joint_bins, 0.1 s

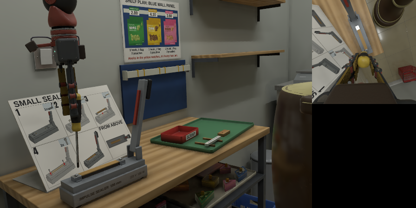R joints -50 38 12 81 0 49 140, 469 521 251, -1 -1 -100, -100 0 1, 30. Torso joints 354. Camera -318 636 380, 90 -41 -17, -42 -90 -5

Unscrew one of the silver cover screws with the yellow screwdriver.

128 128 128 128 128 128 128 42 128
